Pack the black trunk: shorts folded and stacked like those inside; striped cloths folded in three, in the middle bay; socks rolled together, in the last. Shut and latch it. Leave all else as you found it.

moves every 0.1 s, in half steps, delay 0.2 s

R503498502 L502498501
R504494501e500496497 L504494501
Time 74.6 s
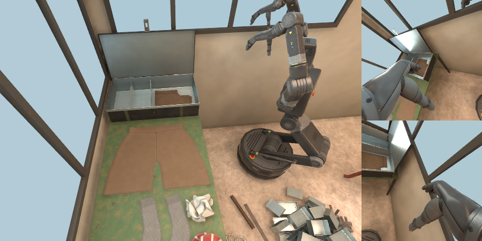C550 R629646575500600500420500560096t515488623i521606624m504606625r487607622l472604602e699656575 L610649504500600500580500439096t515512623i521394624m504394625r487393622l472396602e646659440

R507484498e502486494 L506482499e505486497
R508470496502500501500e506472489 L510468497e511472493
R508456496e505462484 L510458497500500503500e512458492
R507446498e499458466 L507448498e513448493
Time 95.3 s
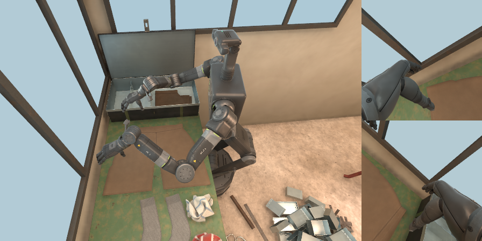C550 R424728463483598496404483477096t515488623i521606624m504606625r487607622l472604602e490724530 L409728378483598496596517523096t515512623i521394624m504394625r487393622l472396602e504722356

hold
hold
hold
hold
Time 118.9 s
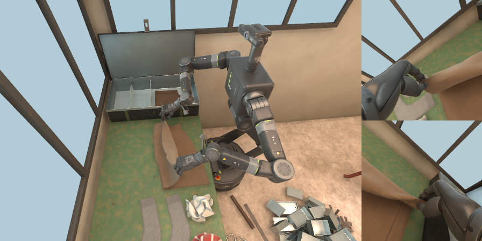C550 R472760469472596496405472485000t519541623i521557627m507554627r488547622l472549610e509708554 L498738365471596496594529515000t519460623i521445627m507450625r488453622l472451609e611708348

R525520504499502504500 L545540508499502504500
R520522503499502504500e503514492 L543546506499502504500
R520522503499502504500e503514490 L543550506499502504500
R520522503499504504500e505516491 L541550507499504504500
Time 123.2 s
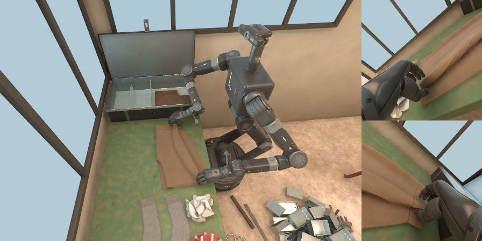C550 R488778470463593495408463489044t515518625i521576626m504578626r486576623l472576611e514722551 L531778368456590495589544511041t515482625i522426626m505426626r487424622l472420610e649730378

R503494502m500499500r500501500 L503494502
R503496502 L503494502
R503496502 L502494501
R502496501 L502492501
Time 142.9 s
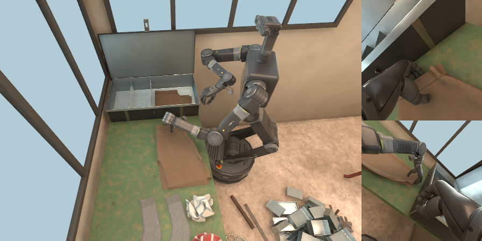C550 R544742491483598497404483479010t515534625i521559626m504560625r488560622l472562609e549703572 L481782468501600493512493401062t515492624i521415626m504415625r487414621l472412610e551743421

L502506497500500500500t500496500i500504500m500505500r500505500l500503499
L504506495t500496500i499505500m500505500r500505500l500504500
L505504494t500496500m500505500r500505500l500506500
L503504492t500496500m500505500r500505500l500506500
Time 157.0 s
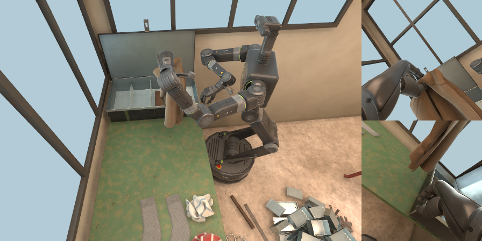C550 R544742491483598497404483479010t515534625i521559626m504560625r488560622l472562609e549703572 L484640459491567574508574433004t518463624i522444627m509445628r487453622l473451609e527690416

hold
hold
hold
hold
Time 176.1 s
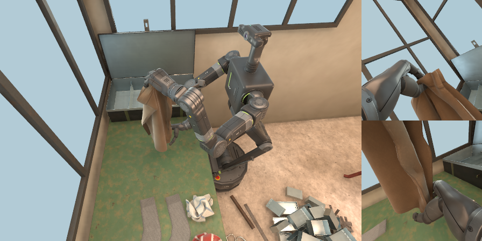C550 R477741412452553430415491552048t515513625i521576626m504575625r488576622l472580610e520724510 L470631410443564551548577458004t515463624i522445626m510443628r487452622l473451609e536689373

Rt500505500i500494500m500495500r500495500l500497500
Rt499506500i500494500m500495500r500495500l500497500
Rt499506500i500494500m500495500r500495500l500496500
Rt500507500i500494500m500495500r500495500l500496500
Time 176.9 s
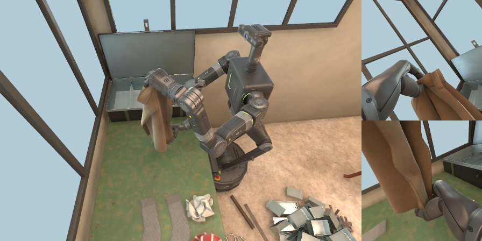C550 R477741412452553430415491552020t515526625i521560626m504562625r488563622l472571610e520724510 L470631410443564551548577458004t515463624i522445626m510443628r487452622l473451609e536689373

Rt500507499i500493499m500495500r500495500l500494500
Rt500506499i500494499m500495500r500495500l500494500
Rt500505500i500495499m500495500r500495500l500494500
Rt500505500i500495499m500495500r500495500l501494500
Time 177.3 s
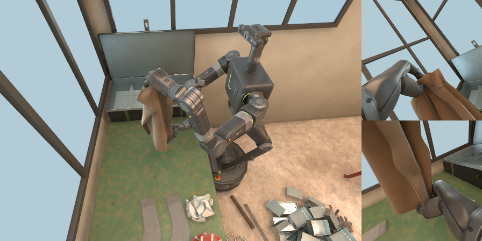C550 R477741412452553430415491552005t515534624i521552626m504556625r488557622l472564610e520724510 L470631410443564551548577458004t515463624i522445626m510443628r487452622l473451609e536689373

Rt500507500m500495500r500495500l501494500
Rt500503499m500494499r500495500l500494499
Rt501515496i499492497m500496498r500496500l500492499
Rt503530488i497484493m500492496
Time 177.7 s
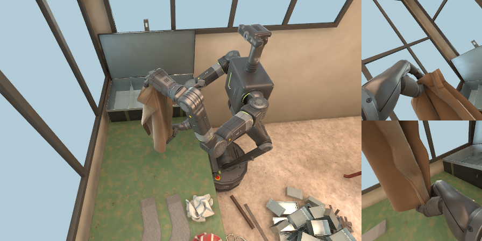C550 R477741412452552430415491552002t515534626i522551626m504551626r488550622l473556610e520724510 L470631410443564551548577458004t515463624i522445626m510443628r487452622l473451609e536689373

Rt505542479i496478489m501489494
Rt505543477i494477488m501488493
Ri493478489
Ri495476488
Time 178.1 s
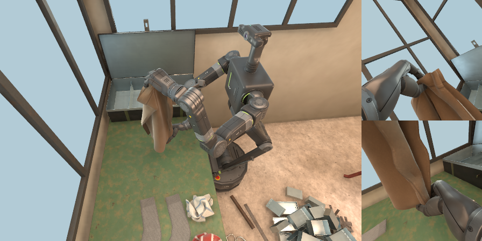C550 R477741412452553430415491552000t515538625i524550626m505550626r488547622l472549609e520724510 L470631410443564551548577458004t515463624i522445626m510443628r487452622l473451609e536689373

Rm500487493
Ri496475487
hold
hold
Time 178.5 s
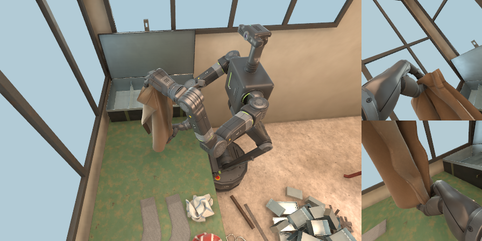C550 R477741412452552430415491552000t514539625i522551626m505550626r488547622l472549609e520724510 L470631410443564551548577458004t515463624i522445626m510443628r487452622l473451609e536689373

hold
hold
hold
hold
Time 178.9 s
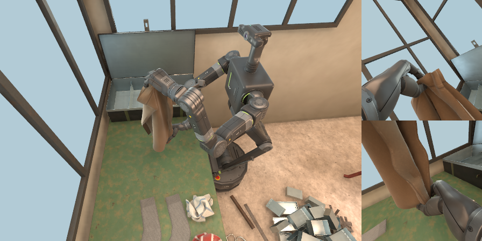C550 R477741412452552430415491552000t515539625i522551626m505551626r488547622l472549609e520724510 L470631410443564551548577458004t515463624i522445626m510443628r487452622l473451609e536689373

hold
hold
hold
hold
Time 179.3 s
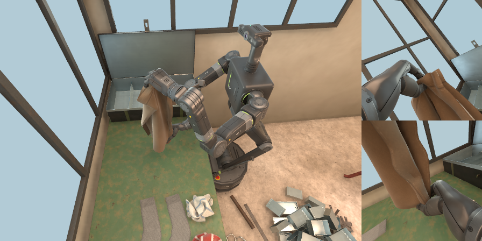C550 R477741412452552430415491552000t515539625i522551626m505551626r488547622l472549609e520724510 L470631410443564551548577458004t515463624i522445626m510443628r487452622l473451609e536689373

hold
hold
hold
hold
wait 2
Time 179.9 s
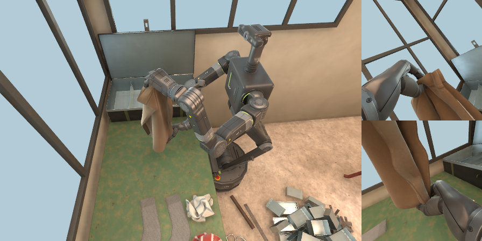C550 R477741412452552430415491552000t515539625i522551626m505551626r488547622l472549609e520724510 L470631410443564551548577458004t515463624i522445626m510443628r487452622l473451609e536689373

hold
hold
hold
hold
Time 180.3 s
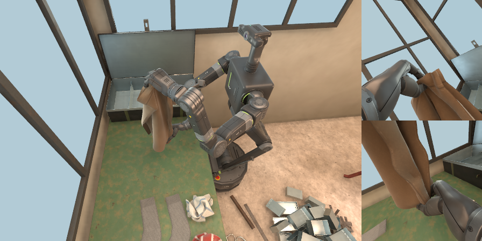C550 R477741412452552430415491552000t515539625i522551626m505551626r488547622l472549609e520724510 L470631410443564551548577458004t515463624i522445626m510443628r487452622l473451609e536689373

R488490516504498498500 L506496487
R474482530510496497500 L509498469498502499500
R454470548514494496500e468464544 L511502447497502498500
R445466556517492495500e456436552 L514506437495504496500
R436458561519492495500e457428558 L516510428495504496500
R439462561521490493500e469442552 L516514431495504496500
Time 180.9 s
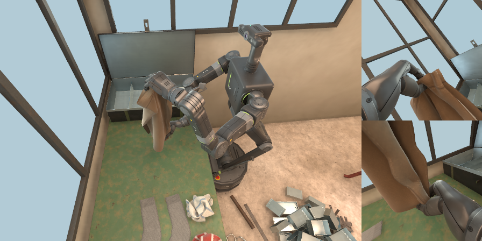C550 R472739417455557432414490549000t514539625i522551626m505551626r488547622l472549609e516721515 L471631404444565551549576456004t515463624i522445626m510443628r487452622l473451609e538689371

R444464555521490493500e478454544 L517520437495504496500
R447464547519490495500e483456535 L516522441495504496500
R449464541519492495500e486456524 L515524446495504493500
R454468535519492495500 L514526450495504493500
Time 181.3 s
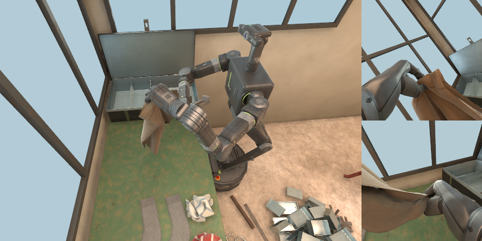C550 R460732429461568438410488542000t515539625i522551626m505551626r488547622l472549609e509709526 L474635389447568551549573453004t515463624i522445626m510444628r487452622l473451609e542687367

R457468532521490496500 L515534456494504495500
R458468530521488499500 L515542458494504495500
R460468527521488499500 L516550461494504495500
R460470524521490499500 L516560461492504494500
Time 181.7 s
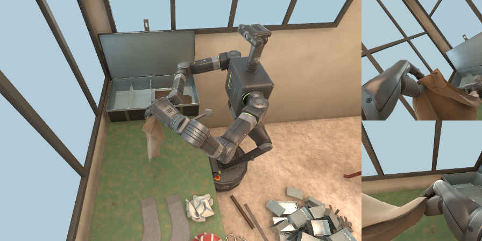C550 R450726436468578446407485534000t515539625i522551626m505551626r488547622l472549609e507700531 L476642378451572550550570449004t515463624i522445626m510444628r487452622l473451609e546687364

R461470523521490499500 L516570464492504494500
R464472520521490499500 L515576466493504492500
R468474518518488499500 L515580468493504492500
R469474516518488499500 L515584471492504494500
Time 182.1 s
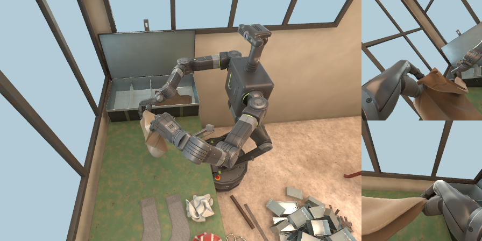C550 R441721441473586456405482524000t515539625i522551626m505551626r488547622l472549609e506693531 L479655370455576548551565444004t515463624i522445626m510444628r487452622l473451609e550692361

R473476514521488499500e501466480 L514584476494502495500
R477478510521490499500e503466474 L515584478494502495500
R481482505520490501500 L513580480492504494500
R483486502519490502500 L511578483492504494500
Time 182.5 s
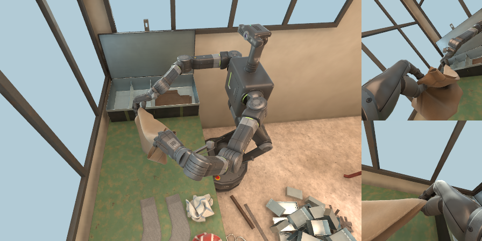C550 R435716444477591467403480513000t515539625i522551626m505551626r488547622l472549609e505687529 L481672363460579545553561441004t515464624i522445626m510444628r487453622l473451609e555701358

R486488502516492502500 L510578485494504495500
R489488501516494502500 L510576487494502495500
R490488500515494504500 L510576487494502495500
R491490498515494504500 L510576487494502495500
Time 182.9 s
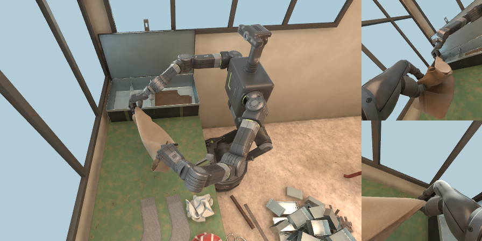C550 R431714445478595478402478503000t515539625i522551626m505551626r488547622l472549609e506683523 L483690359463583543553556437004t515464624i522446626m510444628r487453622l473451609e561709357

R492492497515494504500 L509578489494502495500
R492490494515494504500 L509578492492502494500
R495492493513494503500 L508580493492502494500
R498492493512494504500 L508578496494502495500
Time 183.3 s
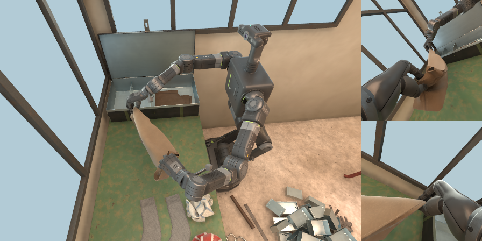C550 R428713444477596487403476497000t515539625i522551626m505551626r488547622l472549609e507681518 L485706356467585540554552434004t515464624i522446626m510444628r487453622l473451609e565716357

R501494493510494503500 L506564499495502496500
R501496496508496503500 L504546501
R503498500504498501500 L504520501
L504506501498500499500
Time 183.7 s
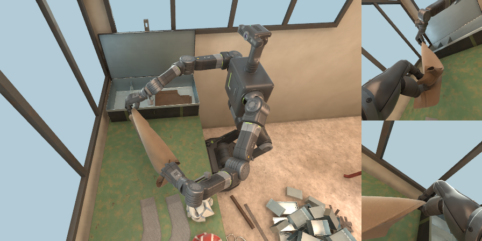C550 R427712442475597495404475490000t515539625i522551626m505551626r488547622l472549609e509679512 L486723354470588537555548432004t515464624i522446626m510444628r487453622l473451609e568721358

L503496502
hold
hold
hold
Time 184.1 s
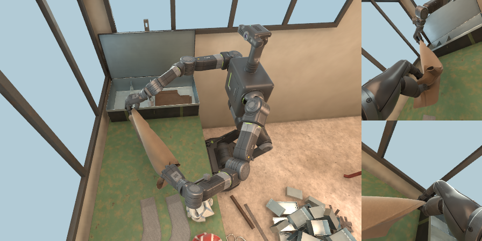C550 R427712441475597497404474489000t515539625i522551626m505551626r488547622l472549609e509679511 L486726354471588537555547431004t515464624i522446626m510444628r487453622l473451609e569722359

hold
hold
hold
hold
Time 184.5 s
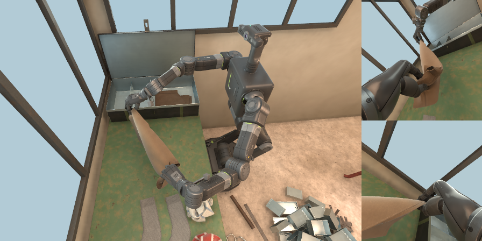C550 R427712441475597497404474489000t515539625i522551626m505551626r488547622l472549609e509679511 L486726354471588537555547431004t515464624i522446626m510444628r487453622l473451609e569722359

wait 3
R502510504 L503508502
R503526505499500502500 L503522502e508504499
R505544507 L505538504
R507550508500500503500 L508542503
R509548507 L508542506
R515536510498500503500e493516518 L509532505
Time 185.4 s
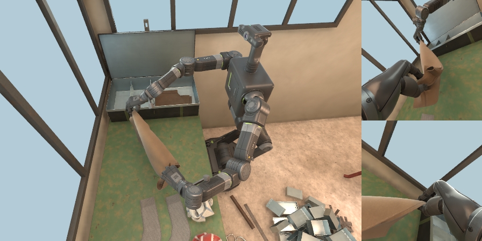C550 R427717442474596497404474489000t515539625i522551626m505551626r488547622l472549609e509682512 L486730354471588537555547431004t515464624i522446626m510444628r487453622l473451609e570724359

R527526514498500503500 L515522507498502499500
R539518521 L523516510
R553514524500500503500 L530514514500504500500
R560512527500500503500 L534512512499504502500
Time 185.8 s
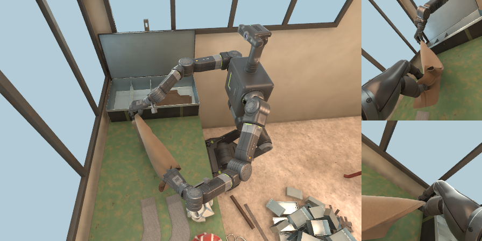C550 R430726443472596497405472489000t515539625i522551626m505551626r488547622l472549609e507686517 L488738355471588537555547431004t515464624i522446626m510444628r487453622l473451609e573727360

R563514527 L534510512
R558516526499500502500e496504543 L533510511500502500500
R555518524498500503500 L528514510
R552520521499500504500 L527516508
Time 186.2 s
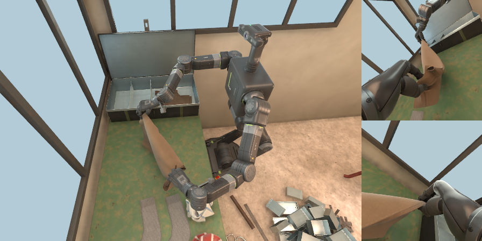C550 R441729448470595497405470489000t515539625i522551626m505551626r488547622l472549609e506688528 L494742357471588537553547430004t515464624i522446626m510444628r487453622l473451609e579731360

R551524523500500503500 L524516509502502501500
R549526521500500503500 L524516509
R548528523500500503500 L524518509502500501500
R549528521499500504500e501512518 L522518507
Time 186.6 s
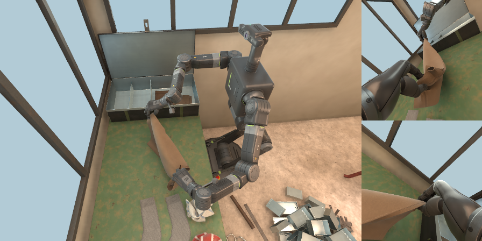C550 R451734452467594496406467489000t515539625i522551626m505551626r488547622l472549609e505690535 L499745358471588538553548430004t515464624i522446626m510444628r487453622l473451609e584734361

R547530522 L522518507502500501500
R543530519499500504500 L521516506
R542534518 L521518506
R542536518500500503500 L519518508500500500500
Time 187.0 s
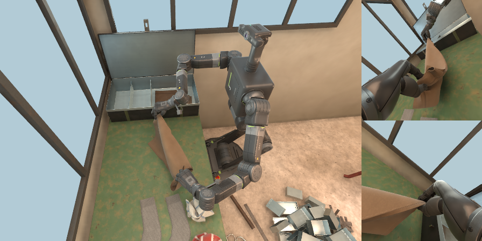C550 R461740456464593496407464489000t515539625i522551626m505551626r488547622l472549609e506694540 L503750360471587539552549430004t515464624i522446626m510444628r487453622l473451609e589737363

R539538518 L518520509
R535538517499500502500e504520508 L517518508
R533542516499500502500 L516520505
R534542515500500503500 L516520505
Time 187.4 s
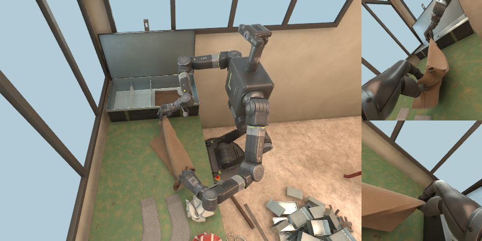C550 R469748459462592496408462489000t515539625i522551626m505551626r488547622l472549609e506699542 L507754361470587540552550430004t515464624i522446626m510444628r487453622l473451609e593740364

R533546513500500503500 L516520505
R529546515 L515520507
R524538511499498502500e506522502 L511516506
R518528509e504514498 L509512505
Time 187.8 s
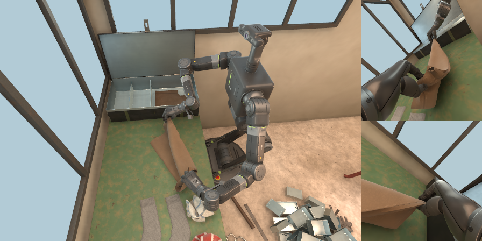C550 R475757462460592496409460490000t515539625i522551626m505551626r488547622l472549609e508705543 L510759362470587540552550430004t515464624i522446626m510444628r487453622l473451609e596742366

R509512505
L502500501
hold
hold
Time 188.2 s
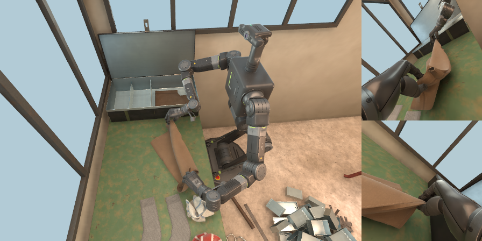C550 R479764463460591495409459489000t515539625i522551626m505551626r488547622l472549609e509708544 L511762363470587540552550430004t515464624i522446626m510444628r487453622l473451609e597743367

R500498503
hold
hold
R500500503
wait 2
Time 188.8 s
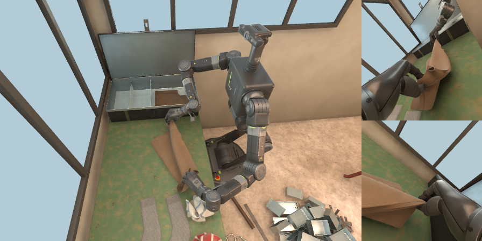C550 R479764463460591495409460489000t515539625i522551626m505551626r488547622l472549609e509708544 L511762363470587540552550430004t515464624i522446626m510444628r487453622l473451609e597743367

R500498503
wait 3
R509498505500502500500 L508498503
R519500508 L513500503
R531504509499504502500 L520502503
R538508513499504502500 L525504504
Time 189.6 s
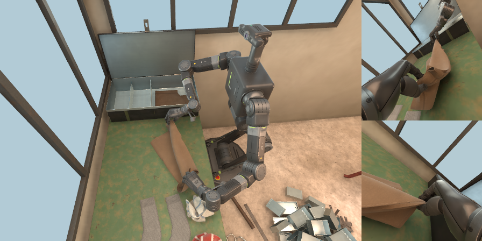C550 R479764463460592495409460490000t515539625i522551626m505551626r488547622l472549609e509709544 L511762363471587540552549430004t515464624i522446626m510444628r487453622l473451609e597743367

R543510514500504500500e503514492 L526504506
R543512514500504500500e504514488 L526504506
R540514511500506500500 L525504504
R540514511501506498500 L523506506
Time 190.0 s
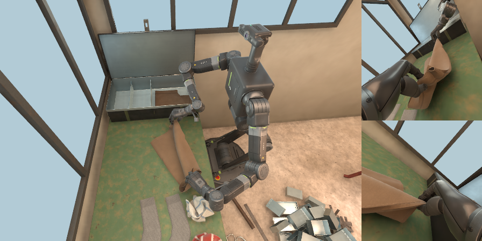C550 R486766465459591496409459492000t515539625i522551626m505551626r488547622l472549609e510712544 L516763363470587540552550430004t515464624i522446626m510444628r487453622l473451609e601744368

R540516511500504497500 L523508506
R540518511500504497500 L523508506
R538522510501506496500e507522488 L523508506
R535522507501506496500e508520486 L522506507
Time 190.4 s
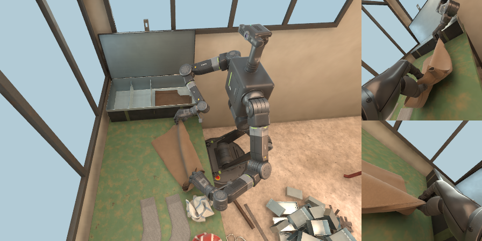C550 R495769467460592498409460495000t515539625i522551626m505551626r488547622l472549609e511716542 L521765364470587540552550430004t515464624i522446626m510444628r487453622l473451609e606745370

R528518507e509518489 L518506507
R521514506500502497500e508514493 L512504504
R512508504 L508502503
hold
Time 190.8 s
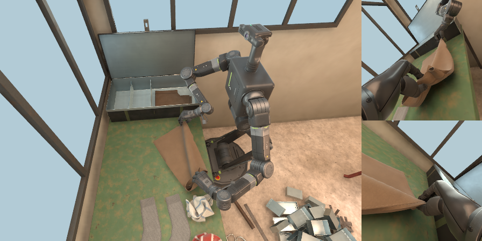C550 R502773469462592499408462498000t515539625i522551626m505551626r488547622l472549609e513720540 L525767365470587540552550430004t515464624i522446626m510444628r487453622l473451609e610746372

hold
hold
hold
hold
hold
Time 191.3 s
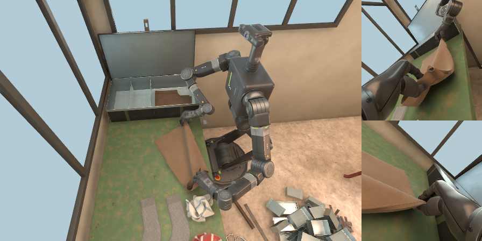C550 R503774469463593499407463499000t515539625i522551626m505551626r488547622l472549609e513721540 L526768365470587540552550430004t515464624i522446626m510444628r487453622l473451609e611746372

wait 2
R500502503 L500502500
R502506504 L500506500
R505510504 L502512501500502500500
R505512504 L502516501
R505512504 L502518501500502500500
R505514504 L500518500500502500500
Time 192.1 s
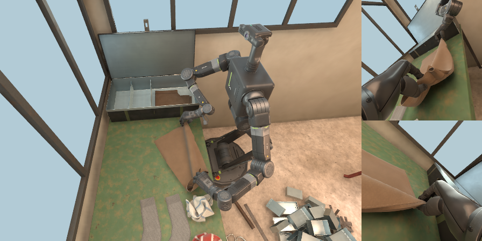C550 R504776469463593499407463499000t515539625i522551626m505551626r488547622l472549609e514722540 L526769365471587540551550430004t515464624i522446626m510444628r487453622l473451609e610747372

R505514504 L501518498500504500500
R505514504 L501518498
R503510502 L500514500
R502508504 L499510502
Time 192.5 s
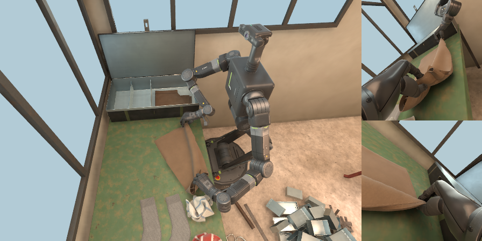C550 R505779470463593499407463499000t515539625i522551626m505551626r488547622l472549609e515724540 L526774365471587541550550429004t515464624i522446626m510444628r487453622l473451609e609747373

hold
hold
hold
hold
